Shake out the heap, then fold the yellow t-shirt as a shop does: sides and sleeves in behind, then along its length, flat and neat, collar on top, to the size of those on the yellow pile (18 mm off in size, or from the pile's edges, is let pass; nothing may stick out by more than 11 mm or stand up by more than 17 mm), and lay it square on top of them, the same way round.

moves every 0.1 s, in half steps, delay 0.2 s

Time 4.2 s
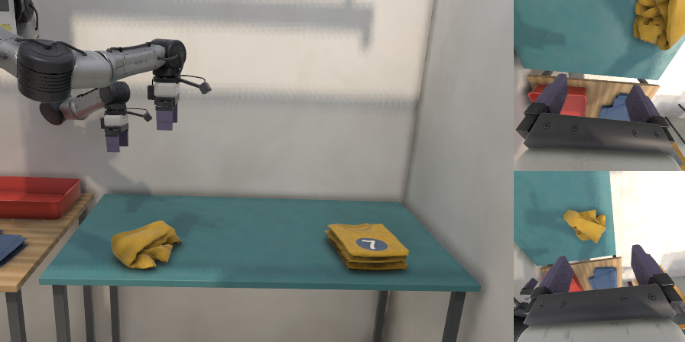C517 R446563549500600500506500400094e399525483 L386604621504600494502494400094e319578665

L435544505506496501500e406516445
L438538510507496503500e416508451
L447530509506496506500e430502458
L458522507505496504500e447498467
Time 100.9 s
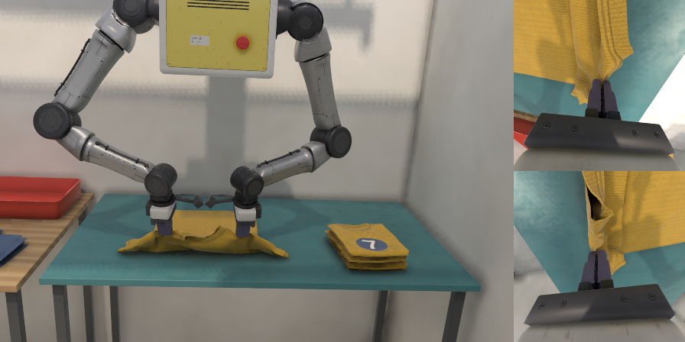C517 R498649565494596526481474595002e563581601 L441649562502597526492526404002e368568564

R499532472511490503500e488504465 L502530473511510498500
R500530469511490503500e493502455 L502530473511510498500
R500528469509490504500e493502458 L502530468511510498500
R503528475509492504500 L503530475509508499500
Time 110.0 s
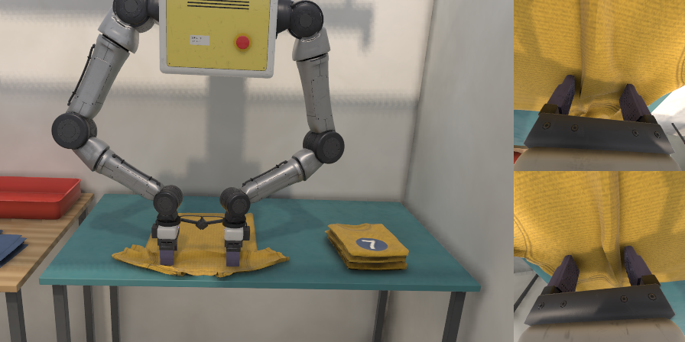C517 R491667565500600500494500600074e557582597 L444667563500600500506500400073e377574570

hold
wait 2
R500504500 L500502500
R500506500 L500504500
hold
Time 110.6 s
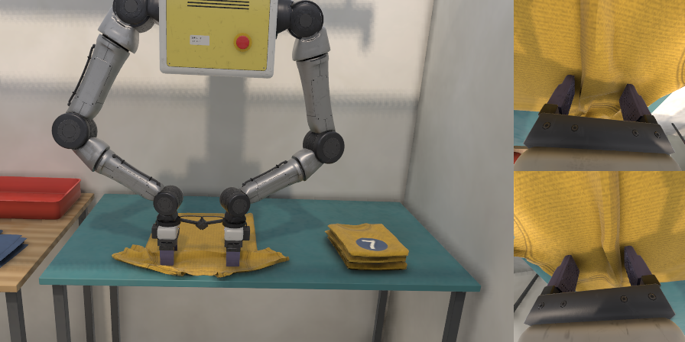C517 R491667565500600500494500600074e557582597 L444667563500600500506500400073e377574570

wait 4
R500500500 L500500500
hold
hold
hold
R500500500 L500500500
hold
hold
hold
R500500500500500500520 L500500500500500500521
hold
hold
hold
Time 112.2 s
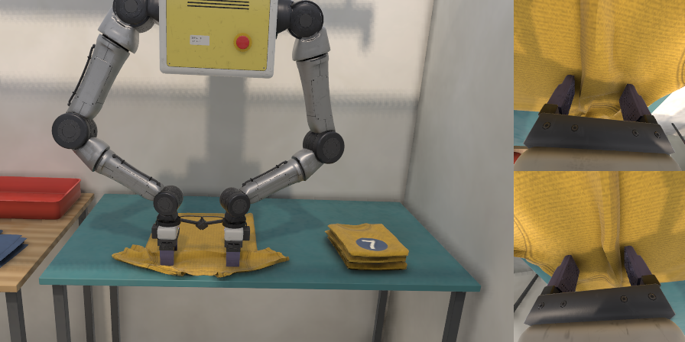C517 R491667565500600500494500600074e557582597 L444667563500600500506500400073e377574570

hold
hold
R500502500
R501504494 L500502496
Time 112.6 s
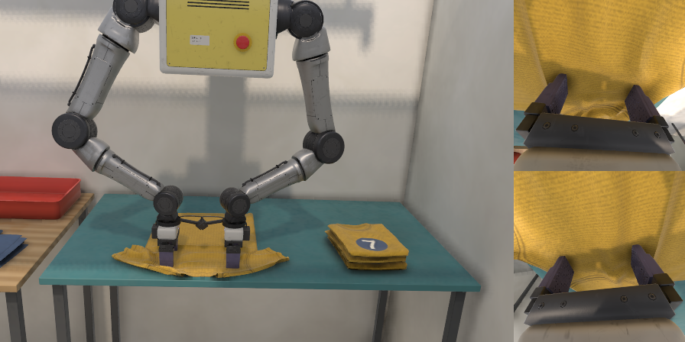C517 R491667565500600500494500600094e557582597 L444667563500600500506500400094e377574570

R501504490 L501504490
R501504486 L502504487
R502504485 L501502486
hold
hold
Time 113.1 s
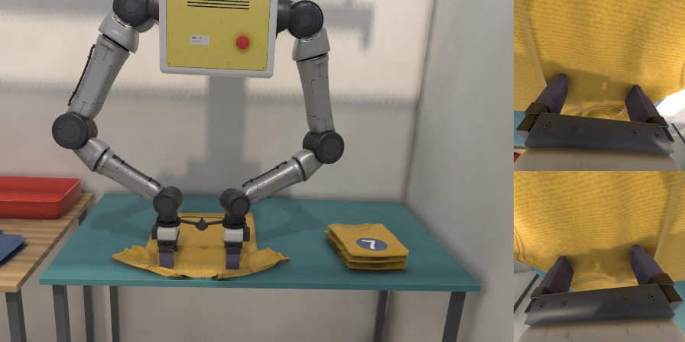C517 R491667564500600500494500600094e556582596 L444667561500600500506500400094e377574569

hold
hold
R502470496 L498468497
R504440495499498498500 L495438496
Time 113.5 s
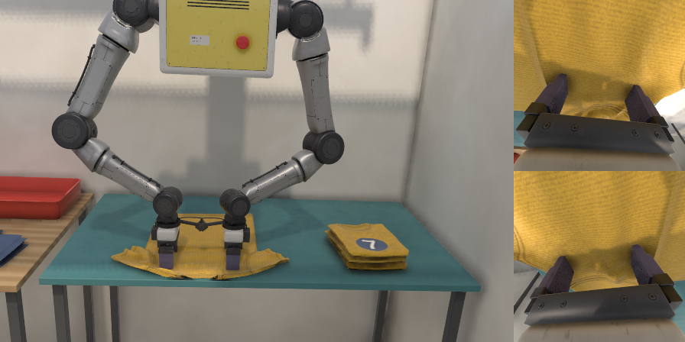C517 R491667563500600500494500600094e556582595 L444667561500600500506500400094e377574569

R525440499500490500500 L475440494500510500500
R549460503500482500500e549484526 L452460499500520500500
R565470507500478500500e555480532 L441470499500524500500
R565470507500476500500e554476530 L441472499500522500500
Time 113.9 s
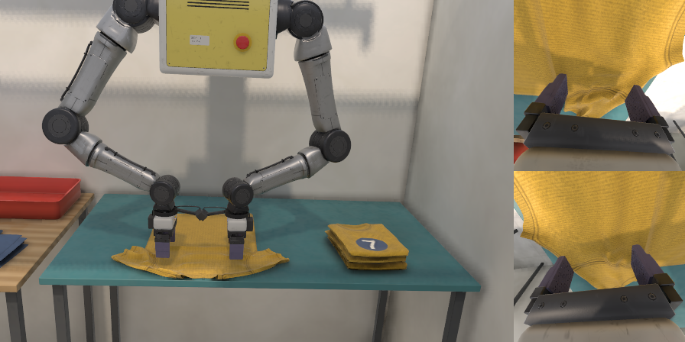C517 R499656563500600500485500599094e564580598 L437655560500600500497500400094e368570569

R566470504500476500500 L440472497500524500500
R563472504500476500500 L441472499500524500500
R562472506500476500500 L440472497500524500500
R559472504500478500500 L444472497500522500500
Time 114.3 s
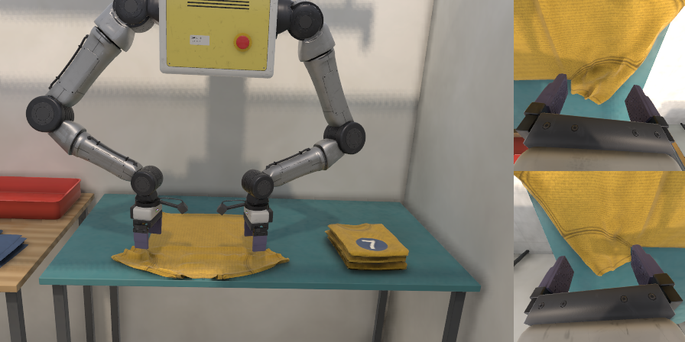C517 R511650564500600500470500595094e576575604 L426650560500600500481500402094e357562572

R539482502499486498500 L466482498500514500500
R514494501 L488494500
hold
hold
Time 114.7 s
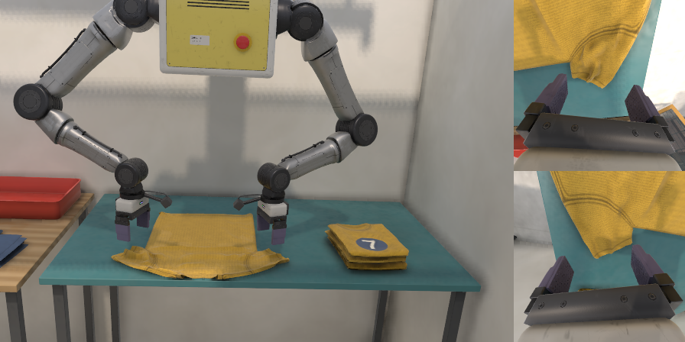C517 R519646565501600499460501592094e583570607 L419646559500600500471500404094e351557574

L494520506500508500460
L487540513500516500460e509514523
L484548517500520500460
L486546516500520500500
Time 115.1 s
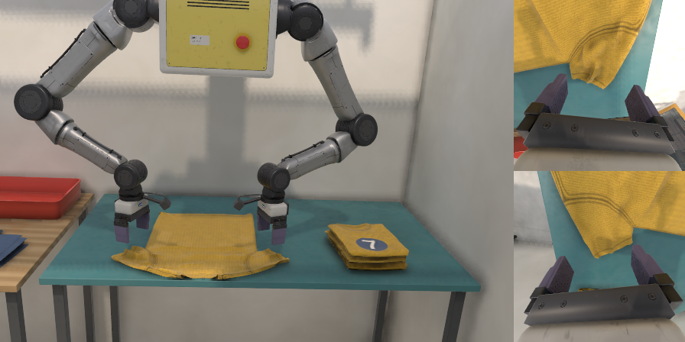C517 R519646565501600499460501592094e583571607 L417651561500600500464500407094e352558576

L485546514500520500500
L485544514500520500460
L490534511500512500466
L498522504
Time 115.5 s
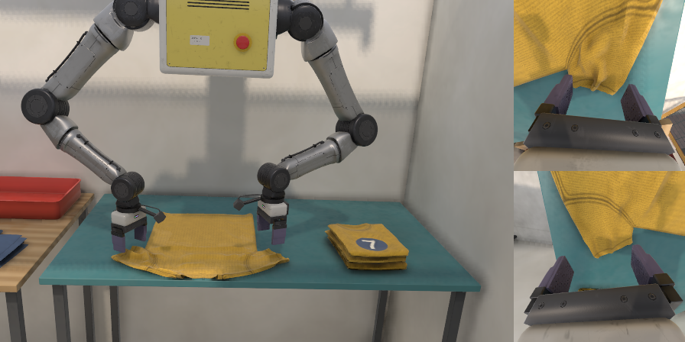C517 R519646565501600499460501592094e583571607 L414660563500600500452500412070e354561580

L501514497
L499514498
L500514500
L500516500
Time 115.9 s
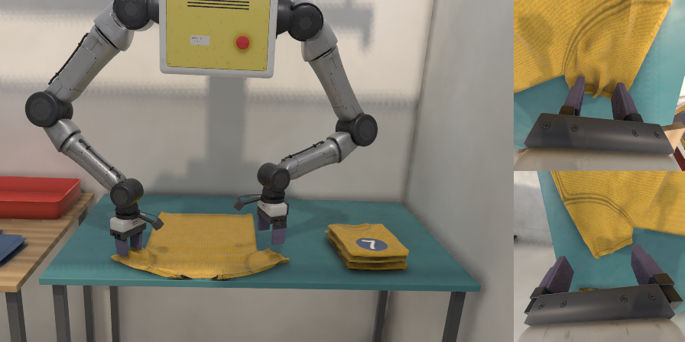C517 R519646565501600499460501592094e583571607 L414664564500600500451500413045e356562580

L502514499
L500514500
hold
hold
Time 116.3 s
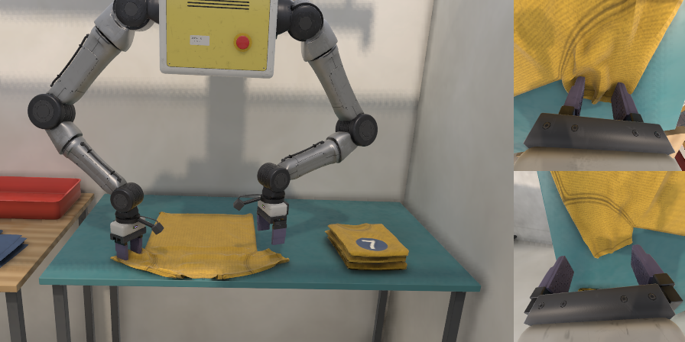C517 R519646565501600499460501592094e583571607 L414667564500600500451500413045e357564580

L500504500
hold
hold
L500500500
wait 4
L500500500
hold
hold
hold
L500500500500500500524
hold
hold
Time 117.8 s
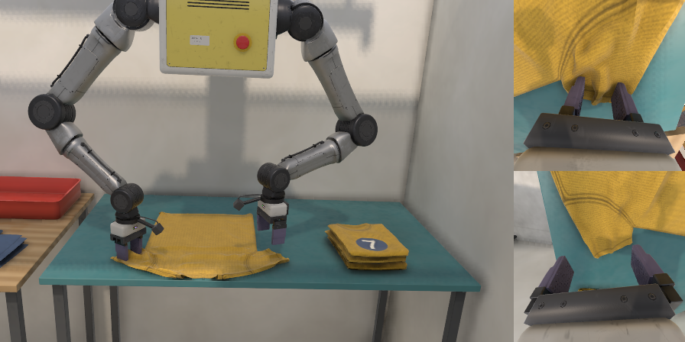C517 R519646565501600499460501592094e583571607 L414667564500600500451500413045e357564580

hold
hold
hold
L499502498
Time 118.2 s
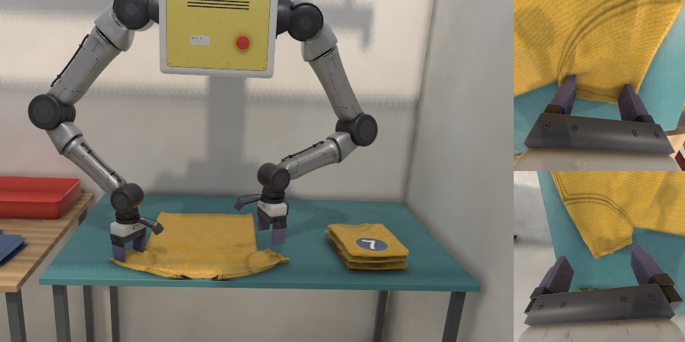C517 R519646565501600499460501592094e583571607 L414667564500600500451500413069e357564580

L498504497
L497504495
L496504493
L496504493
hold
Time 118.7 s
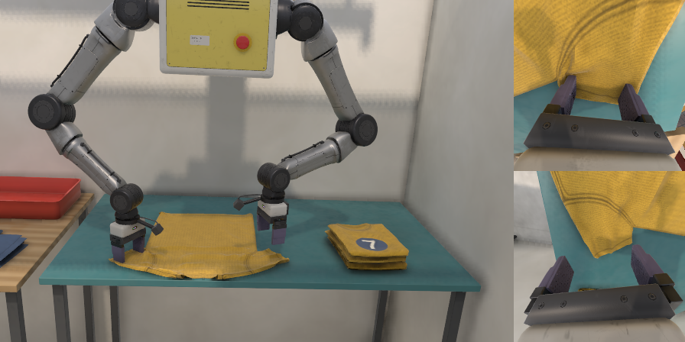C517 R519646565501600499460501592094e583571607 L413667563500600500451500413069e357564580

hold
hold
R484494517501508502460 L496484498500496500500
R469490533501516502460 L496464498500492500500
R460488541501518502460 L496454498501490502500
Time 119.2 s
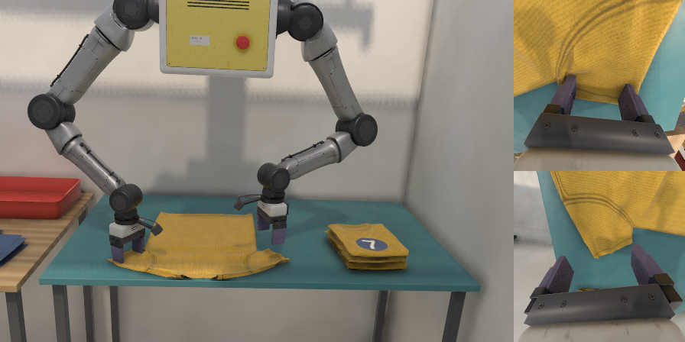C517 R518646566500600500462501593094e582571607 L413666562500600500452500412069e356563579

R460488541501520502500 L498456501501488502500
R462492542500526500460 L499470498500480500500
R462498545500534500460 L496484498500474500500
R458500547500536500467 L493492497500470500500
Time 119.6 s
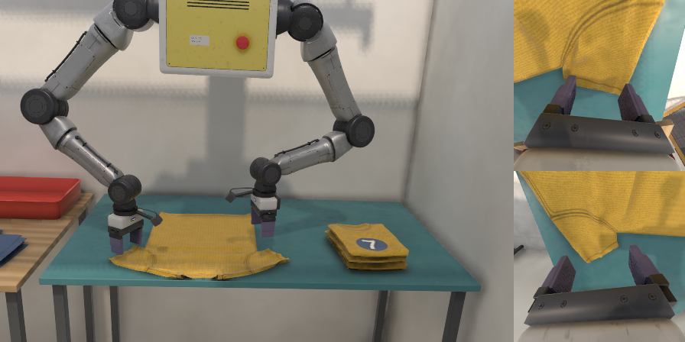C517 R510643575500600500477500597073e580572608 L413657562499600500461500408069e352559577

R459500544500538500500e477512505 L495492496500470500500
R458502547502538499500 L495492496500470500500
R458502547502536499500 L493492497500470500500
R460500546500536500500 L493492497500470500500
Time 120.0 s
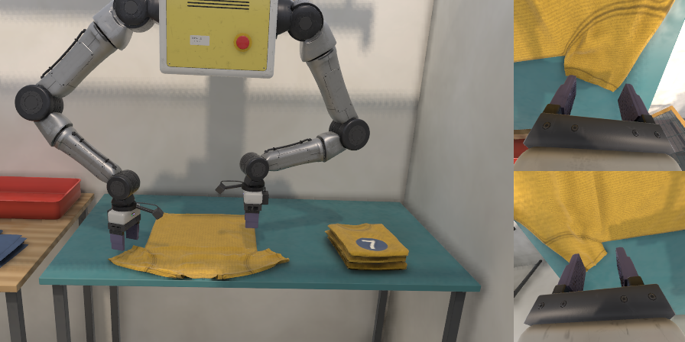C517 R501643585500600500505500600040e575574609 L411655562499600500482500402069e350557574

R460500546501536502500 L493492497500470500500
R460500546501538502500 L494492499500470500500
R459500544500538500500 L495492496500472500500
R459500544500536500500 L493492497500472500500
